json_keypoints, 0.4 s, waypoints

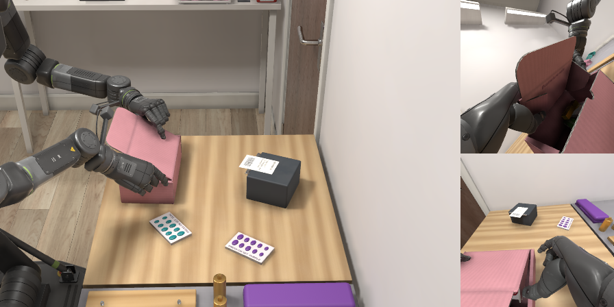R 427 -112 91, 16 60 -78, 93 -35 -9, 55, tips 15 -1 124, 15 94 126, 6 44 75, -10 40 66, -22 39 59. L 451 66 96, 53 -55 -64, -36 54 -76, 0, tips 22 -41 122, 16 -58 124, 7 -46 63, -10 -43 55, -22 -42 51. Base. Camera 583 -1338 1000, 3 82 -57, 100 -4 1
{"right": {"points": [408.6, -184.6, 184.5, 392.4, -98.9, 94.0, 462.1, -125.4, 87.3], "thumb": [14.8, -1.0, 124.4], "index": [15.0, 93.8, 125.6], "middle": [6.2, 43.9, 74.6], "ring": [-9.7, 40.3, 66.1], "little": [-21.6, 39.2, 59.3]}, "left": {"points": [387.6, 132.9, 173.1, 447.4, 71.7, 88.4, 454.6, 60.9, 103.6], "thumb": [21.9, -40.7, 121.8], "index": [16.0, -57.8, 124.1], "middle": [6.6, -45.6, 62.8], "ring": [-10.1, -42.9, 55.4], "little": [-21.9, -42.3, 50.9]}, "base": [0.0, 0.0, 0.000]}

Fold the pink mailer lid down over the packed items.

{"right": {"points": [434.2, -209.6, 214.6, 404.3, -127.6, 124.2, 474.1, -150.2, 111.3], "thumb": [16.0, -0.3, 124.4], "index": [15.0, 94.0, 125.6], "middle": [6.3, 43.0, 73.7], "ring": [-9.8, 41.0, 65.7], "little": [-21.4, 39.3, 59.3]}, "left": {"points": [388.1, 132.3, 171.4, 447.8, 71.2, 86.4, 455.0, 60.4, 101.6], "thumb": [17.8, -69.0, 106.5], "index": [22.0, -27.7, 107.8], "middle": [6.7, -45.1, 62.7], "ring": [-10.3, -43.2, 56.1], "little": [-22.0, -42.3, 51.2]}, "base": [0.0, -0.1, 0.000]}
